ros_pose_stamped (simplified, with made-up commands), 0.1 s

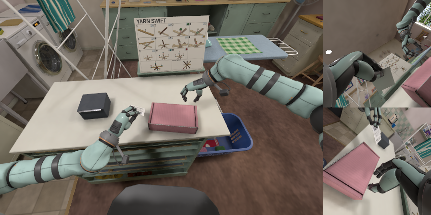R 511 -99 117, 0 0 -100, 15 99 0, 28, tips 13 19 105, 18 60 105, 4 60 105. L 400 122 147, 80 -38 -46, -42 20 -89, 0, tips 13 -34 104, 18 -42 105, 4 -43 105. Base. Camera 113 5 551, 62 4 -78, 6 -100 0
right_pose: {position: {x: 0.5106, y: -0.0990, z: 0.1167}, orientation: {x: -0.075, y: -0.997, z: -0.001, w: 0.000}}
right_gripper: {position: 0.0285}
right_thumb: {thumb_x: 0.0127, thumb_y: 0.0188, thumb_z: 0.1047}
right_index: {index_x: 0.0178, index_y: 0.0598, index_z: 0.1049}
right_middle: {middle_x: 0.0039, middle_y: 0.0600, middle_z: 0.1053}
left_pose: {position: {x: 0.4003, y: 0.1219, z: 0.1469}, orientation: {x: -0.459, y: 0.722, z: -0.436, w: 0.278}}
left_gripper: {position: 0.0000}
left_thumb: {thumb_x: 0.0131, thumb_y: -0.0337, thumb_z: 0.1035}
left_index: {index_x: 0.0182, index_y: -0.0416, index_z: 0.1052}
left_middle: {middle_x: 0.0042, middle_y: -0.0431, middle_z: 0.1048}
base: {forward: 0.0000, left: 0.0000, turn_left: 0.000}

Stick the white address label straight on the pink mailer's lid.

right_pose: {position: {x: 0.5106, y: -0.0994, z: 0.1165}, orientation: {x: -0.075, y: -0.997, z: -0.001, w: 0.000}}
right_gripper: {position: 0.0288}
right_thumb: {thumb_x: 0.0129, thumb_y: 0.0185, thumb_z: 0.1048}
right_index: {index_x: 0.0178, index_y: 0.0600, index_z: 0.1045}
right_middle: {middle_x: 0.0039, middle_y: 0.0601, middle_z: 0.1053}
left_pose: {position: {x: 0.4110, y: 0.0731, z: 0.1474}, orientation: {x: -0.443, y: 0.732, z: -0.442, w: 0.268}}
left_thumb: {thumb_x: 0.0142, thumb_y: -0.0435, thumb_z: 0.1000}
left_index: {index_x: 0.0171, index_y: -0.0331, index_z: 0.1011}
left_middle: {middle_x: 0.0042, middle_y: -0.0388, middle_z: 0.1026}
base: {forward: 0.0000, left: -0.0001, turn_left: 0.000}
